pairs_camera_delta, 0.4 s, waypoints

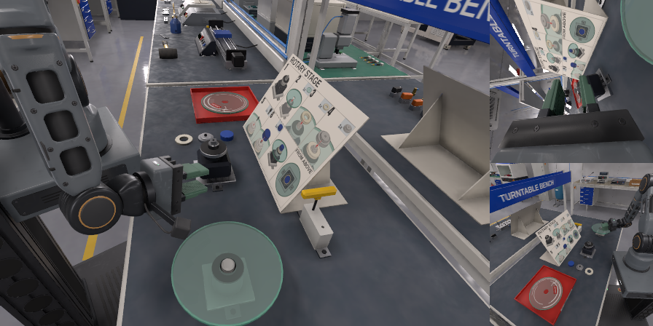R -92 30 516, 72 -17 67, -14 91 38, 28. Base. Camera 511, 6 -78 -63

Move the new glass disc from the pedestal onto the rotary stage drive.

position x=-46 y=+111 z=-94 rotation rx=+10.3 ry=+14.6 rz=+5.0
